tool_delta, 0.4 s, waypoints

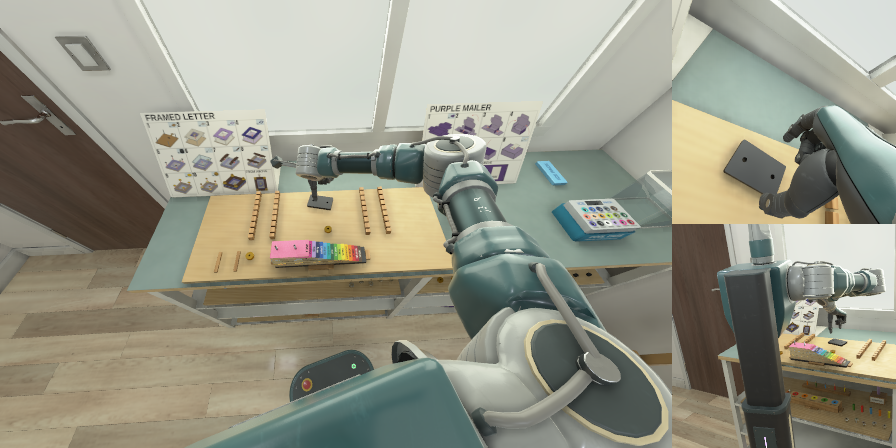R -64 584 540, -1 100 -4, 17 4 98, 46, tips 15 5 124, 15 89 126, 6 44 74, -10 40 66, -21 39 60. Base. Head -18 56. Camera 1466, 0 83 56, 100 0 0

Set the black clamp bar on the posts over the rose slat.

R499509571495500501499t500500500m500501500r500500500l501500500 B500500500
